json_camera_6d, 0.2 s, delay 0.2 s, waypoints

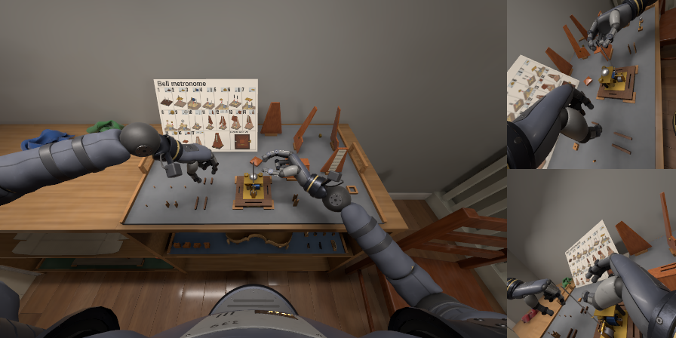R 40 -16 552, -99 1 15, 6 -88 48, 24, tips 15 27 124, 24 67 125, 6 66 125, -10 40 66, -21 39 59. L -151 20 562, 0 65 76, -76 50 -42, 22, tips 15 -21 125, 15 -73 126, 6 -44 74, -10 -40 66, -22 -39 60. Base. Head 0 50. Camera 1411, 0 -64 -77
{"right": {"position": [0.040, -0.016, 0.552], "rotation": [-0.133, -0.483, -0.865, 0.065, -0.875, 0.479], "gripper": 0.024, "thumb": [0.015, 0.027, 0.124], "index": [0.024, 0.067, 0.125], "middle": [0.006, 0.066, 0.125], "ring": [-0.010, 0.040, 0.066], "little": [-0.021, 0.039, 0.059]}, "left": {"position": [-0.151, 0.020, 0.562], "rotation": [0.648, 0.581, -0.492, -0.761, 0.496, -0.417], "gripper": 0.022, "thumb": [0.015, -0.021, 0.125], "index": [0.015, -0.073, 0.126], "middle": [0.006, -0.044, 0.074], "ring": [-0.010, -0.040, 0.066], "little": [-0.022, -0.039, 0.060]}, "base": [0.000, 0.000, 0.000], "head": [0.002, 0.873]}

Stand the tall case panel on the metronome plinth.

{"right": {"position": [0.063, -0.143, 0.611], "rotation": [-0.706, -0.344, -0.619, 0.047, -0.895, 0.443], "gripper": 0.023, "thumb": [0.015, 0.027, 0.124], "index": [0.024, 0.067, 0.125], "middle": [0.006, 0.066, 0.125], "ring": [-0.010, 0.041, 0.065], "little": [-0.022, 0.039, 0.059]}, "left": {"position": [-0.151, 0.020, 0.562], "rotation": [0.648, 0.581, -0.493, -0.761, 0.496, -0.417], "gripper": 0.022, "thumb": [0.015, -0.022, 0.125], "index": [0.015, -0.072, 0.126], "middle": [0.006, -0.044, 0.074], "ring": [-0.010, -0.041, 0.065], "little": [-0.021, -0.039, 0.060]}, "base": [0.000, 0.000, -0.001], "head": [0.004, 0.872]}
